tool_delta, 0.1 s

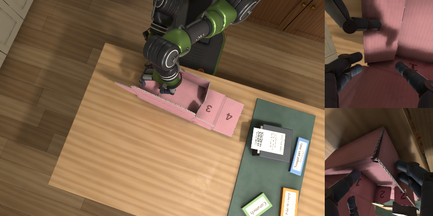R -3 859 329, 15 86 -48, 75 22 63, 61, tips 0 -40 145, 12 36 147, -12 40 147. L -32 807 239, -39 92 4, 83 37 -43, 56, tips 0 37 146, 12 -36 147, -12 -36 146. Base. Camera 933, 0 98 19, 100 0 0

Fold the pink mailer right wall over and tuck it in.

R503499501500501501498t500501500i500500500m500498500 L502486538497503499499t500500500i500500500m500500500
